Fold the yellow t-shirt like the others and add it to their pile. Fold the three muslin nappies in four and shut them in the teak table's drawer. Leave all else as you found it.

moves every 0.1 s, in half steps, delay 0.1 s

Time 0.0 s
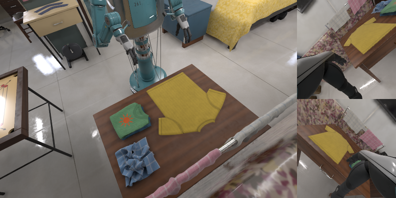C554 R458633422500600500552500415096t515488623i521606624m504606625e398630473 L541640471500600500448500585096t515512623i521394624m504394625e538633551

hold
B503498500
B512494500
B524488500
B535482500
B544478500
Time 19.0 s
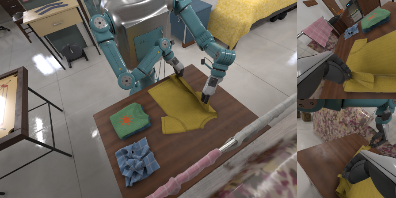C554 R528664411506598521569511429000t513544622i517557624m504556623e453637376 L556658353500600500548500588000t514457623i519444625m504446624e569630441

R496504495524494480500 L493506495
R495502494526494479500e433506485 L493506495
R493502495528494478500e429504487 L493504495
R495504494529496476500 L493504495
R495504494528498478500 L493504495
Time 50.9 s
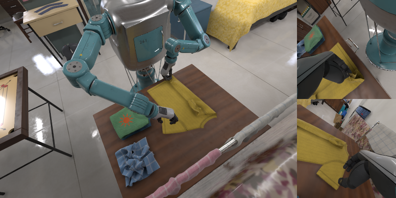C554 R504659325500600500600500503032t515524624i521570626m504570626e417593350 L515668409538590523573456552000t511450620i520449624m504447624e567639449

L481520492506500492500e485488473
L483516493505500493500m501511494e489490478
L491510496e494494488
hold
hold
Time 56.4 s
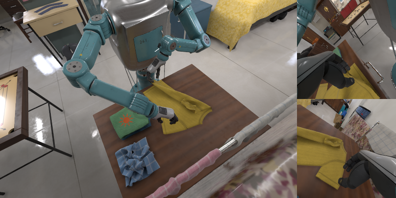C554 R504659325500600500600500503032t515524624i521570626m504570626e417593350 L491656397500600499582501558025t515473625i521433626m504433625e566637446

L533476530
L538480533
L541482536
L543484540
L543488540
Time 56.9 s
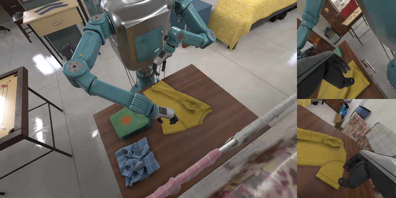C554 R504659325500600500600500503032t515524624i521570626m504570626e417593350 L501650406499600499582501558025t515473625i521433626m504433625e575635452

L542496538
L539506534
L538516533
L536524532
L534530531
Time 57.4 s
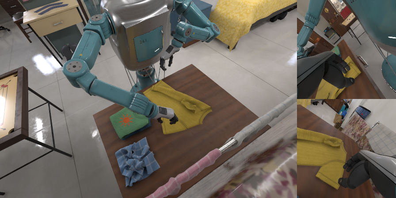C554 R504659325500600500600500503032t515524624i521570626m504570626e417593350 L512651415500600499582501558025t515473625i521433626m504433625e584633465

L534530528
L532528524
L528526519
L525526517
L523526516
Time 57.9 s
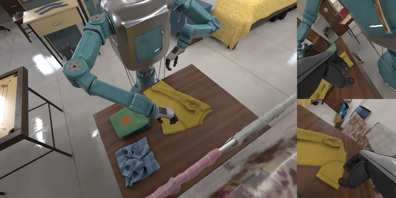C554 R504659325500600500600500503032t515524624i521570626m504570626e417593350 L520658422499600499582501558025t515473625i521433626m504433625e590631481

L520522514
L516518511
L510510507
hold
L500500500
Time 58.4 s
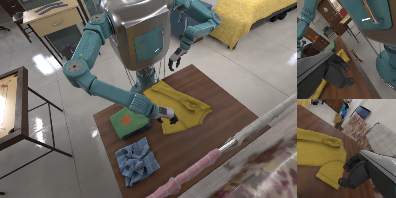C554 R504659325500600500600500503032t515524624i521570626m504570626e417593350 L524663425500600499582501558025t515473625i521433626m504433625e592629489

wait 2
L489502488500498500500
L478502475500496500500t500501500m500499500
L468502466500496500500
L464500461500494500500i500499500
L460500456500492500500
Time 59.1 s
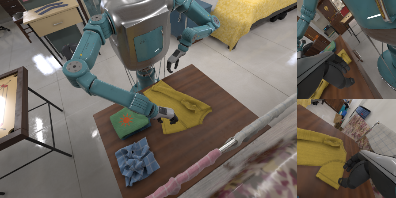C554 R504659325500600500600500503032t515524624i521570626m504570626e417593350 L520663420500600499580501559026t515474625i521433626m504432625e589632484

L455502452500492500500
L450502449500492500500
L450502446500492500500t500501500
L451502444500492500500
L450502446500492500500i500499500m500499500
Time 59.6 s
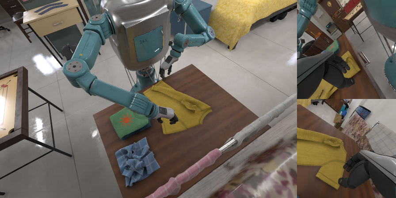C554 R504659325500600500600500503032t515524624i521570626m504570626e417593350 L508664408500600500576500565027t515474625i521432626m504432625e578640467

L451502447498492499500
L452502450498492499500
L456502455499492502500
L462500459499494502500t500501500
L469500464500494500500
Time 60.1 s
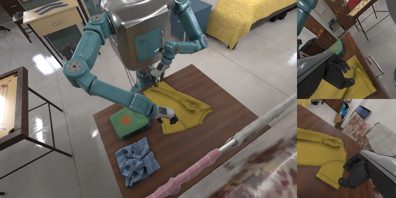C554 R504659325500600500600500503032t515524624i521570626m504570626e417593350 L495664394500600500571500570029t515475625i521431626m504431625e565643453

L473502472
L483502483
L495500494499498502500
hold
hold
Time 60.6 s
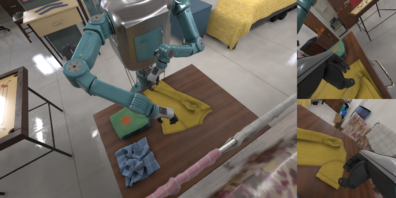C554 R504659325500600500600500503032t515524624i521570626m504570626e417593350 L489665388500600500569500573030t515476625i521431626m504431625e559642447

hold
L497500498503494495500
L492500497508490491500
L491500496512486489500
L491502496515484489500
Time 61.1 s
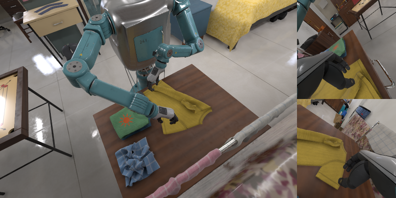C554 R504659325500600500600500503032t515524624i521570626m504570626e417593350 L489665388502600503566496575030t515476625i521431626m504431625e557642445

L491504496516482487500
L489504498518484488500
L488506499517484490500e480482469
L490508500514484490500e491476467
L492510502513486492500e494478474
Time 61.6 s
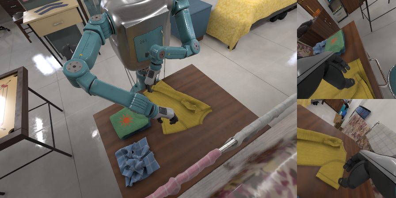C554 R504659325500600500600500503032t515524624i521570626m504570626e417593350 L487666388511598519552478582030t515476625i521431626m504431625e549639438

L494512501512488494500e491484482
L495512504511490495500e495488487
L495516507508494496500e498492492
L497518505504496498500e503494495
L498520506e507496500
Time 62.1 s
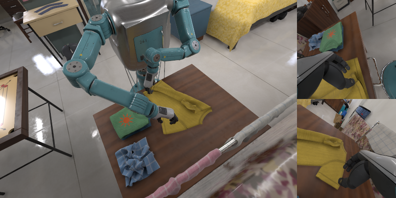C554 R504659325500600500600500503032t515524624i521570626m504570626e417593350 L485669389515594530542467584030t515476625i521431626m504431625e548635433

L502522511e514498505
L507520517e520500509
L512512525e523504513
L513504526
L509500518
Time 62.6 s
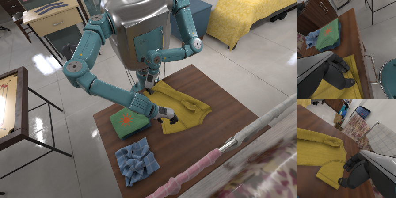C554 R504659325500600500600500503032t515524624i521570626m504570626e417593350 L486674393515594530542466585030t515476625i521431626m504431625e552635434

hold
hold
hold
hold
L501500503492500504500
L502502504484500509500
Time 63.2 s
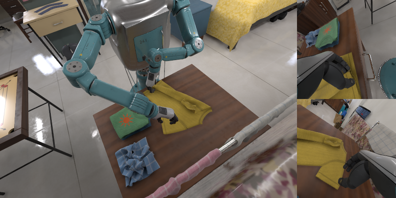C554 R504659325500600500600500503032t515524624i521570626m504570626e417593350 L488674395515594530542466585030t515476625i521431626m504431625e553635435

L503506507479500510500
L503506507475500512500
L503504507475500512500
L503502507479500510500
hold
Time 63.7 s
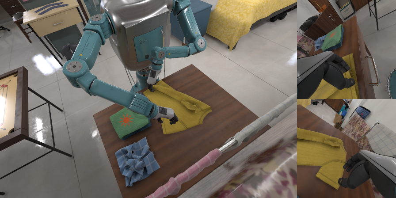C554 R504659325500600500600500503032t515524624i521570626m504570626e417593350 L488675396506599512544487589030t515476625i521431626m504431625e560639444

L502502501
hold
L500500500500500500500
L500500500
hold
Lt500496499i500502499m500501500
L499502497t501490498i500506498m500503499
L499502494t501485497i500509498m500504499
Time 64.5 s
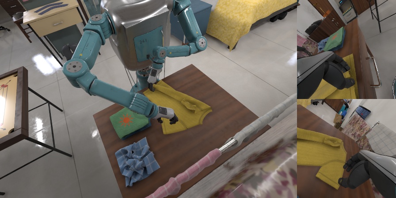C554 R504659325500600500600500503032t515524624i521570626m504570626e417593350 L488675396503600507544492589029t515475624i521432625m504431625e562640446

L497500493t501487496i499508498m500504498
Lt501490497i499506499m500504499
L498500496i500504500
L498500496m500502500
L498500496t500496499i500504499m500503500
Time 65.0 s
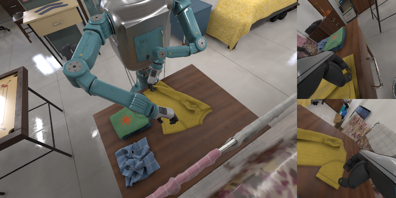C554 R504659325500600500600500503032t515524624i521570626m504570626e417593350 L488675395503600507544492589005t516459621i520441623m504437623e561640446

L498500496i500504498
L498500496t500495499i500505499m500503500
L498500496
L498500496t501495499m500502500
L498500496t501494498i499506498m500503499
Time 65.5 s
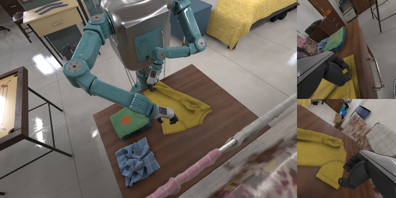C554 R504659325500600500600500503032t515524624i521570626m504570626e417593350 L487675394503600507544492589002t515458621i521442624m504440624e560640445

L498502496
hold
L499500497i500507498m500502500
Lt501493498
L500500500
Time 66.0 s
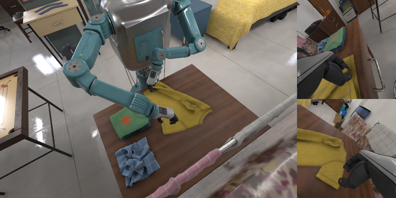C554 R504659325500600500600500503032t515524624i521570626m504570626e417593350 L487675393503600507544492589001t515458621i521443624m504442624e560640444

Lm500502499
Lt501492497i499507497m500503499
L500496500500504500500
L500494500500508500500
L502490501499512502500
L503488502499514502500
